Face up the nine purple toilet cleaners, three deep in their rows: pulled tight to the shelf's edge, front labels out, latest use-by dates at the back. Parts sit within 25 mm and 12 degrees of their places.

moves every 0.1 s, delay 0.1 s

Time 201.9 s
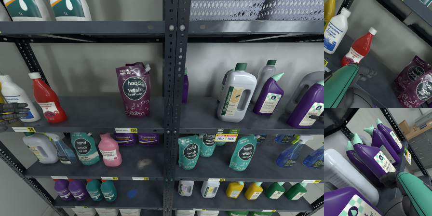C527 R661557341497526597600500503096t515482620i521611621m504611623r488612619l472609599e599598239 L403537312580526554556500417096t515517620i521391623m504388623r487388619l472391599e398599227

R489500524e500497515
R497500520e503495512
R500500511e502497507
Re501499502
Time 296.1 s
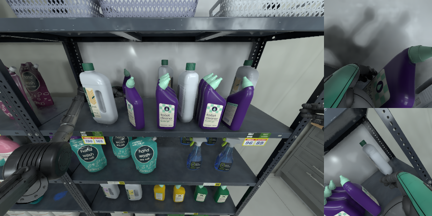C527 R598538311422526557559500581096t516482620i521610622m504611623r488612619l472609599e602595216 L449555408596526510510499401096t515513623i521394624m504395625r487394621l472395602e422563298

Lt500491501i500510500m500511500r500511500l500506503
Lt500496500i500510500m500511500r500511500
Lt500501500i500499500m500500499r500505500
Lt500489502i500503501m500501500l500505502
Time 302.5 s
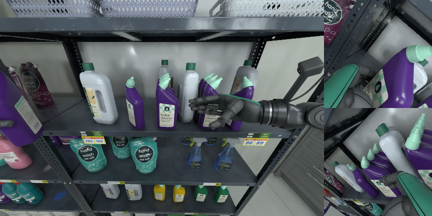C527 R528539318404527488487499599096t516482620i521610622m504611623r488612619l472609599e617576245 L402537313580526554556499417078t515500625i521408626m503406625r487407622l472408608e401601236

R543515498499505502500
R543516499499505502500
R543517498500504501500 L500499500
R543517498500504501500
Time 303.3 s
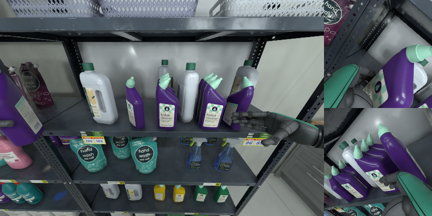C527 R565552317403523502502500600096t516482620i521610622m504611623r488612619l472609599e606592225 L402537313580526554556499417078t515500625i521408626m503406625r487407622l472408608e401601236

R540509508500505500500
R536507513500504499500
R529504520500503499500
R522503526500502499500
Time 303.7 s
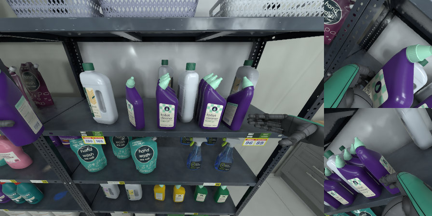C527 R582555322403524508509500600096t516482620i521610622m504611623r488612619l472609599e606592225 L402537313580526554556499417078t515500625i521408626m503406625r487407622l472408608e401601236

R515502531500501499500e514484519
R509501533499501498500e514482521
R504500530499500498500
R500500524
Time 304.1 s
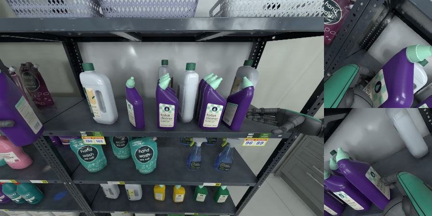C527 R587556335404526509509501600096t516482620i521610622m504611623r488612619l472609599e612586233 L402537313580526554556499417078t515500625i521408626m503406625r487407622l472408608e401601236

R499500514
hold
hold
R500500499
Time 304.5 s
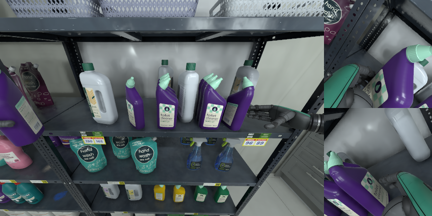C527 R587556340404526508509501600096t516482620i521610622m504611623r488612619l472609599e614583239 L402537313580526554556499417078t515500625i521408626m503406625r487407622l472408608e401601236

hold
hold
R498501514500498500500
R495502526501496500500
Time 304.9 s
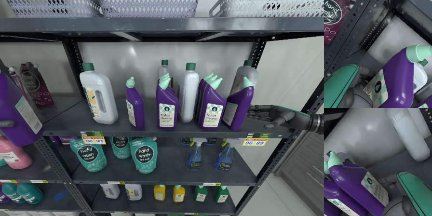C527 R587557340404526508509501600096t516482620i521610622m504611623r488612619l472609599e613583239 L402537313580526554556499417078t515500625i521408626m503406625r487407622l472408608e401601236

R490501529501496500500
R484501524500497500500
R480500513500498500500
R481499504
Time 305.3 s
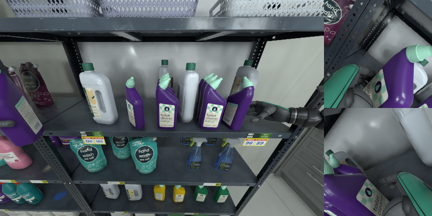C528 R582557351404526502503500600096t516482620i521610622m504611623r488612619l472609599e613580249 L402537313580526554556499417078t515500625i521408626m503406625r487407622l472408608e401601235

R488499499
hold
hold
hold
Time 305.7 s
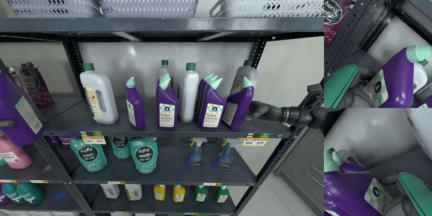C527 R577557352404526502502500600096t516482620i521610622m504611623r488612619l472609599e612581251 L402537313580526554556499417078t515500625i521408626m503406625r487407622l472408608e401601236

hold
hold
R500499499500500501500t499505503i500490503m500494503r500493502l500495504
R499499499t499510504i500485503m500488502r500488502l500491506
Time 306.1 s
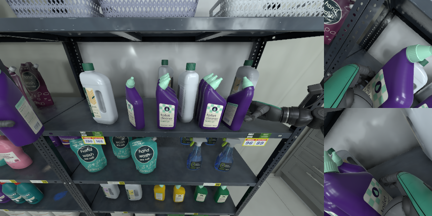C527 R577557352404526502502500600096t516482620i521610622m504611623r488612619l472609599e612581250 L402537313580526554556499417078t515500625i521408626m503406625r487407622l472408608e401601236

R499500500t500512504i500487502m500488502r500488502l500491506
R499500500t500512502i500495500m500489500r499490501l500492504
Rt500507501i500506499m500488500r499489500l500492504
Rt500503500m500489500r500489500l500493503
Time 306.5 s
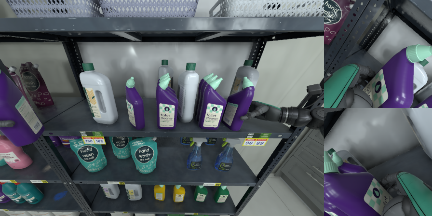C527 R577557352403525502502500600086t515496625i521597625m504597625r487597622l472598606e612581250 L402537313580526554556499417078t515500625i521408626m503406625r487407622l472408608e401601236

Rt500503500m500500501r500495500l500499501
Rt500508501i500494501m500500501r500499500l500498501
Rt500521502i500487502m500498500l500499500
Rt501530500i500482502m500492499r500496500 Lt502473500i500516501r501506500
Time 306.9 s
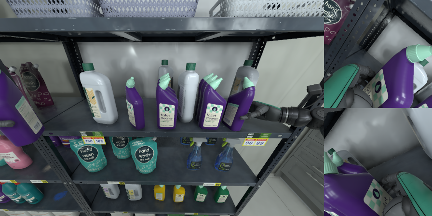C527 R577557352403525502502500600084t515497624i521599626m504594626r487592621l472594608e612582250 L402537313580526554556499417078t515500625i521408626m503406625r487407622l472408608e401601236

Rt501530499i500486501m500490499r501494501
Rm500489499
Ri499487501r501493500
Rr500494500
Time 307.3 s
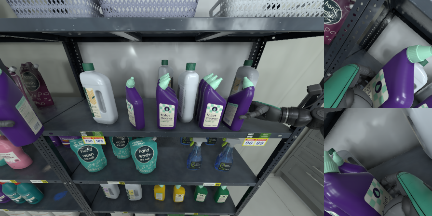C527 R577557352403525502502500600078t515501625i521594626m504594625r487593622l473589609e612582250 L402537313580526554556499417078t515501625i520408626m503407625r487407621l472408608e401601236

hold
R501498500
R501495500
R500491496
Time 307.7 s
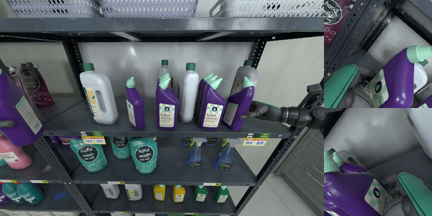C527 R577557352403526502502500600078t515501625i520594626m503594625r487592621l473589609e612581250 L402537313580526554556499417078t515501625i520408626m503407625r487407621l472408608e401601236

R500487487500501500500
R500483476
R499478467500502500500 L500498497501499500500
R499477460500502500500
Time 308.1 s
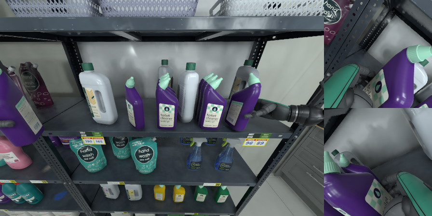C528 R577552345403526504504500600078t514501625i520594626m503594625r486593621l473589609e613581246 L402537313580526554556499417078t515501625i520408626m503407625r487407621l472408608e401601235

R499479456500503500500 L500499498
R499483455500503500500
R499488457500502500500
R500493461500501500500
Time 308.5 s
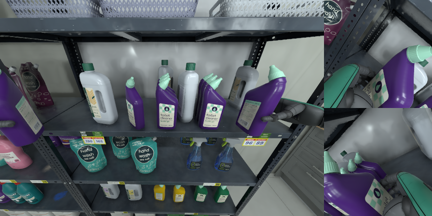C527 R576544327404526509509500600078t514501625i520594626m503594625r486593621l473589609e613584234 L402537313580525554556500417078t515501625i520408626m503407625r487407621l472408608e402601236

R500497468500501500500e490512480
R500499478e493508485
R500499490
hold
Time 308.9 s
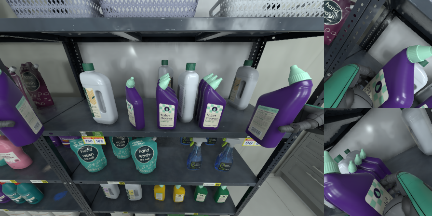C527 R576543316404526511512500599078t514501625i520594626m503594625r486593621l473590609e609589225 L402537313580525554556500417078t515501625i520408626m503407625r487407621l472408608e402601236

R501499500
hold
hold
B500498500
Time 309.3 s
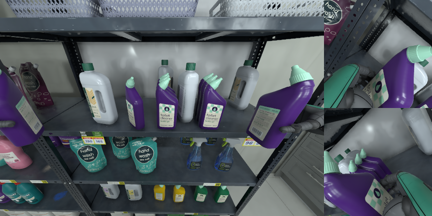C527 R576543316404526510511500599078t514501625i520594626m503594625r486593621l473590609e609589225 L402537313580525554556500417078t515501625i520408626m503407625r487407621l472408608e402601235

B499494500
B498490500
R503500499 B497487500
B496484500
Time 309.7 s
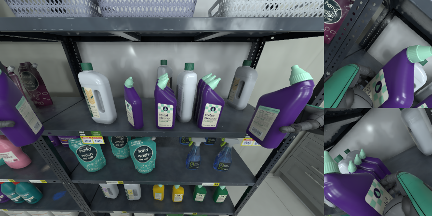C527 R576543316404526510511500599078t514501625i520594626m503594625r486593621l473590609e609589225 L402537313580525554556500417078t515501625i520408626m503407625r487407621l472408608e402601235

B496481500
B495478500
B495475500
B494472500
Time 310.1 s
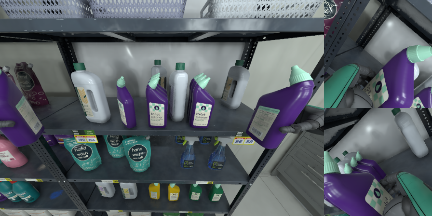C527 R576543316404526510511500599078t514501625i520594626m503594625r486593621l473590609e608589225 L402537313580525554556500417078t515501625i520408626m503407625r487407621l472408608e401601236

B494469500
B493467500
B492464500
B492462500
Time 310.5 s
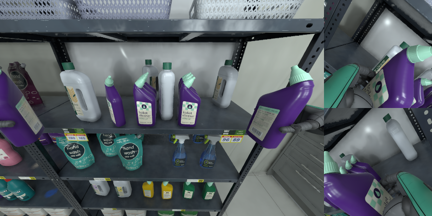C527 R576543316404526510511500599078t514501625i520594626m503594625r486593621l473590609e607589225 L402537313580525554556500417078t515501625i520408626m503407625r487407621l472408608e400601236

B492459500
B491458500
Lt503473500i500516500m501508499 B490456500
B490454500
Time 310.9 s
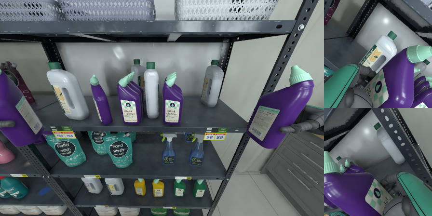C527 R576543316404526510511501599078t514501625i520594626m503594625r486593621l473590609e607589225 L402537313580525554556500417078t515501625i520408626m503407625r487407621l472408608e400601236

B490452500
B490451500
B490450500
B489448500
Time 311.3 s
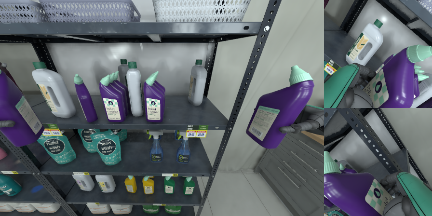C527 R576543316404526510511500599078t514501625i520594626m503594625r486593621l473591609e607589226 L402537313580525554556500417078t515501625i520408626m504407625r487408621l472408608e399601236

B489448501
B489448501
B489448500
B488447499
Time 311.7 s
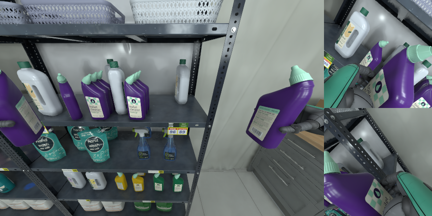C527 R576543316404526510511500599078t514501625i520594626m503594625r486593621l473591609e606589226 L402537313580525554556500417078t515501625i520408626m504407625r487408621l472408608e399601236

Rt503527499i501488501m501489500 B489447500
B489447500
B489448500
B489449500
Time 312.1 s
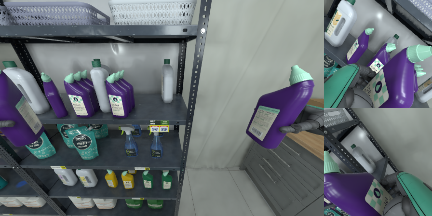C527 R576543316404526510511500599078t515501625i521594626m503594625r487593621l473591609e606589226 L402537313580525554556500417078t515501625i520408626m504407625r487408621l472408608e399601236

B490450500
B490451500
B490453500
B490454500
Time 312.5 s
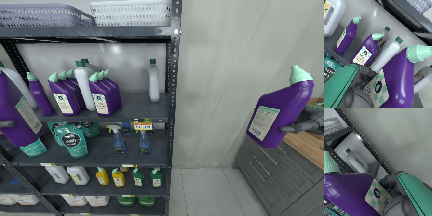C527 R576543316404526510511500599078t515501625i521594626m503594626r487593621l473591608e607589226 L402537313580525554556500417078t515501625i520408626m504407625r487408621l472408608e399601236

B491456500
B491458501
B491460500
B492462500
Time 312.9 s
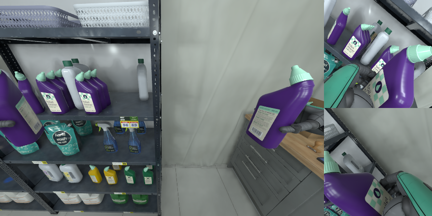C527 R576543316404526510511500599078t515501625i521594626m503594626r487593621l473591608e607589226 L402537313580525554556500417078t515501625i520408626m504407625r487408621l472408608e399601236

B493464500
B493467500
B493470500
B494473500
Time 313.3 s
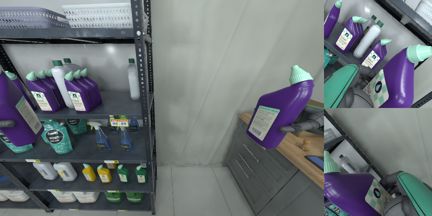C527 R576543316404526510511500599078t515501625i521594626m503594626r487593621l473591608e607589225 L402537313580525554556500417078t515501625i520408626m504407625r487408621l472408608e400601236

Lt501473500r501506501 B495475500
B496478500
B496482500
B497485500
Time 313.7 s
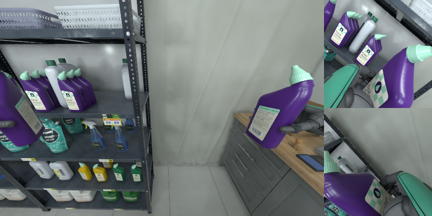C527 R576543316404526510511500599078t515501625i521594626m503594626r487593621l473591608e608589225 L402537313580525555556500417078t514501625i520409626m504407625r487408622l472408608e400601236

B497488500
B498491500
B499495500
hold
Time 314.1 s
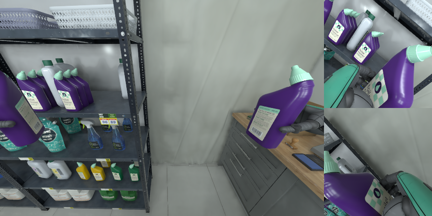C527 R576543316404526510511500599078t515501625i521594626m503594626r487593621l473591608e609589225 L402537313580525554556500417078t514501625i520409626m504407625r487408622l472408608e401601236

hold
hold
hold
Lt503473500r501505500
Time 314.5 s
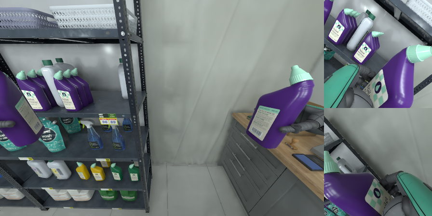C527 R576543316404526510511500599078t515501625i521594626m503594626r487593621l473591608e610589225 L402537313580525554556500417078t514501625i520409626m504407625r487408622l472408608e402601235

hold
hold
hold
hold
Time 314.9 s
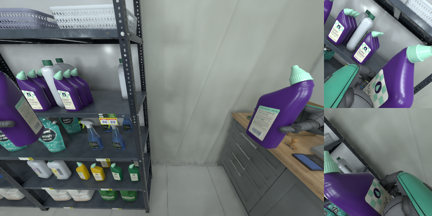C527 R576543316404526510511500599078t515501625i521594626m503594626r487593621l473591608e609589225 L402537313580525554556500417078t515501625i521409626m504407625r487408622l472408608e402601236

R505492497500504500500 L504502508500499500500
R512484495500508500500 L510506518500498500500
R519476493500513500500 L515506529500498500500
R524473491501516500500 L518504538500497500500
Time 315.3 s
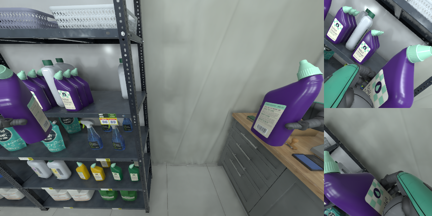C527 R580539315405526518519501598078t515501625i521594626m503594626r487593621l473591608e610589224 L405539318579525556558500418078t515501625i521409626m504407625r487408622l472408608e403602236

R526481490501517500500 L515502543500492500500
R525494490500518500500 L510501544500486500500
R524508491500517501500 L506501540500483500500
R521514492500515500500 L506501535500481501500
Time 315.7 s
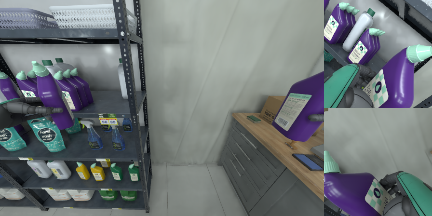C527 R590534312413526542544500590078t515501625i521594626m503594626r487593621l473591608e609589220 L410541337571526566568499427078t515501625i521409626m504407625r487408622l472408608e401600240

R517513494500512500500 L507503532501481501500
R513507495500510500500 L509505531501481500500
R508502497 L511507532500481500500
L513509532500480500500
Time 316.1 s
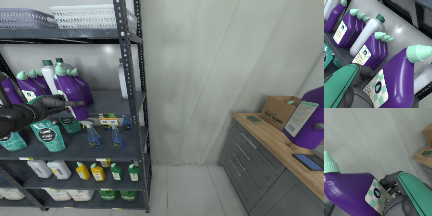C527 R598539311422526557559500581078t515501625i521594626m503594626r487593621l473591608e602594215 L413543352551526582585500447078t515501625i521409626m504407625r487408622l472408608e401599247

L516511532500481500500
L518512532500482500500
L518512529501483501500
Rt501526499i499488501r501494500 L516511525501485501500t504473500m500507500
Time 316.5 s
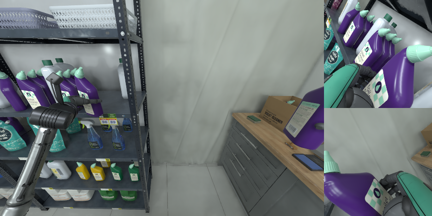C527 R598539311422526556559500581078t515501625i521594626m503594626r487593621l473591608e602594215 L419549367527526593596500472078t515501625i521409626m504407625r487408622l472408608e410600259

L513507519500488500500
L509503514500491500500
L505500507
hold
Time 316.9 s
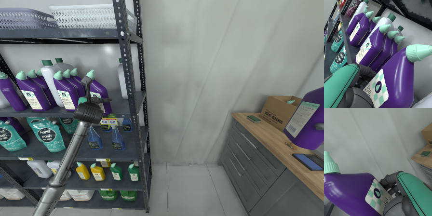C527 R598539311422526556558500581078t514501625i520594626m503594626r487593621l473591608e602594215 L423552375511526596599500488078t516501625i521409626m503407625r487408622l472408608e419600268

hold
hold
hold
hold
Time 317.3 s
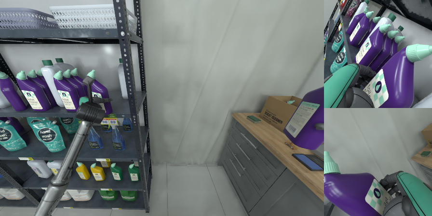C527 R598539311422526556558500581078t514501625i520594626m503594626r487593621l473591608e602594215 L423552375511526596599500488078t516501625i521409626m503407625r487408622l472408608e420600269

R500499498 L500498498t501473500
hold
hold
hold
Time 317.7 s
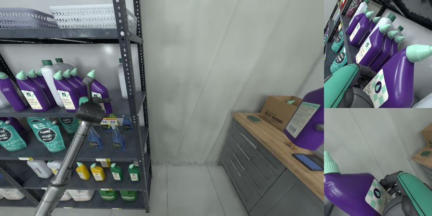C527 R598539310422526556558500581078t514501625i520594626m503594626r487593621l473591608e602594215 L423552375511526596599500488078t515501625i521409626m503407625r487408622l472408608e420600269

L504499507500495500500
L509499517500491500500
L514500523500488500500
L515503523500488500500e521487524
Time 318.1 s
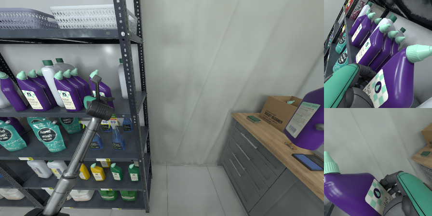C527 R598539310422526556558500581078t514501625i520594626m503594626r487593621l473591608e602594215 L425552380503526597600500497078t515501625i521409626m503407625r487408622l472408608e424598273

L513504518500490500500e514488519
L507504512501493500500e507490513
L502504504e502496505
L500504500e499500499
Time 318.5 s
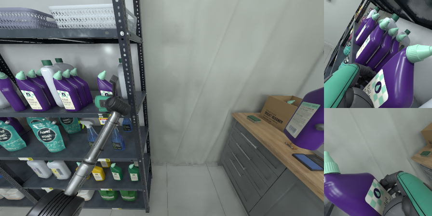C528 R598539310422526556558500581078t514501625i520594626m503594626r487593621l473591608e602594214 L429554387490526596599500510078t515501625i520409626m503407625r487408622l472408608e430593281

L500504498
hold
hold
hold
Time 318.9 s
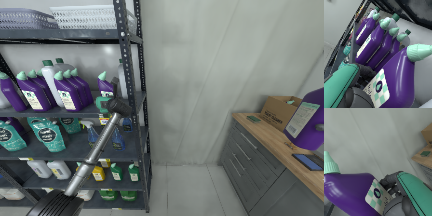C527 R598539310422526556558500581078t514501625i520594626m503594626r487593621l473591608e602595215 L430555387490525596600500510078t517501625i521408626m504407625r488408622l472408608e430594281

Lt499480501i500512501m500505500r500504500
L498501498t500493501i500504501m500502500r500501500
Rt503526499i501488501m501490500 L498500497499500499500t500501500i500499500m500499500r500499500
L499500497t500501500i500499500m500498500r500498500l500499499
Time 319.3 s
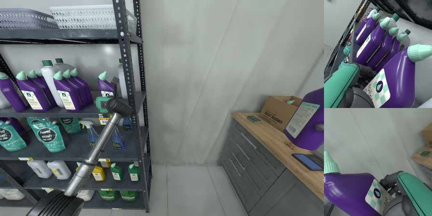C527 R598539310422526556558500581078t514501625i520594626m503594626r487593621l473591608e601594215 L430555387490525596600500510081t517503625i522408626m504407625r488408622l472408608e430594281

L499499497t500500501i500498500m500498500r500497500l500498499
L500499495t500500501i500498500m500497500r500497500l500496499
L500499488t499504500i499493500m500493500r500493500l500493497
L501499481t499511496i499488497m500487499r500490499l500488494
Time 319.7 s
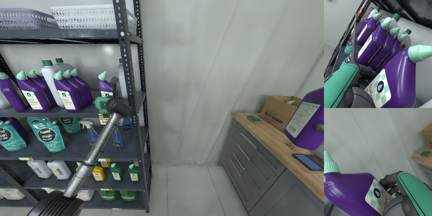C527 R598539310422526556558500581078t515501625i521594626m503594626r487592621l473591608e602594215 L430555385491526596600500510087t517506625i522405626m504404625r488404622l472405607e430594281

L498499474500502500500t498513494i500486495m500486497r500486497l500486492
L495499471500505500500t499508496i500491496r500489497
L492500475500507500500i500490496r500493498e482510480
L492500483500507500500t501500500
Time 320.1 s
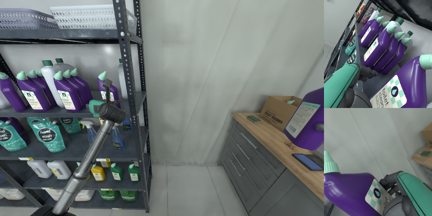C527 R598539310422526556558500581078t515501625i521594626m503594626r487592621l473591608e602594215 L429555375495526596600500505096t516517620i521394624m504389623r488390619l472391599e427599274

L495500492
L498499498500502500500i500498499
hold
Lt498501500
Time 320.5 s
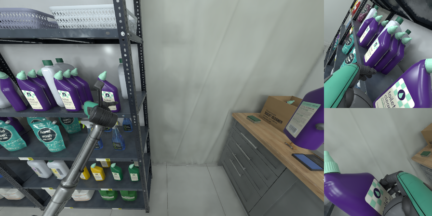C527 R598539310422526556558500581078t515501625i521594626m503594626r487592621l473591608e602594215 L428555372501526596600500499096t517517621i521389622m504389623r488388619l472391599e423600270

hold
Lt499500500
hold
L499500500
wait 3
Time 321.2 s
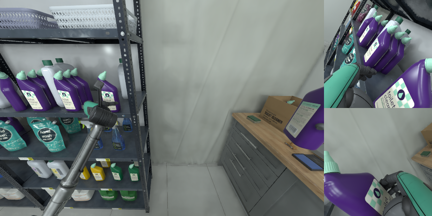C527 R598539310422526556558500581078t515501625i521594626m503594626r487592621l473591608e602594215 L427555372501526596600500499096t515517620i521390622m504389623r488388619l472391599e422600270

L491493492
L482486484
L473481475500501500500
L467479470e479499486
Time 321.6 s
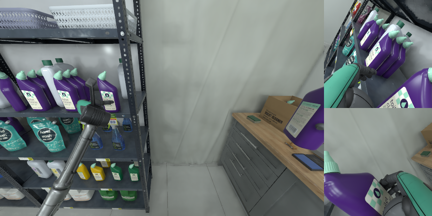C527 R598539310422526556558500581078t515501625i521594626m503594626r487592621l473591608e602594215 L423551367501526596600500499096t515517620i521390622m504389623r488388619l472391599e420600268

L465484468500501500500
L466491469500501500500
L472496474
L479498480
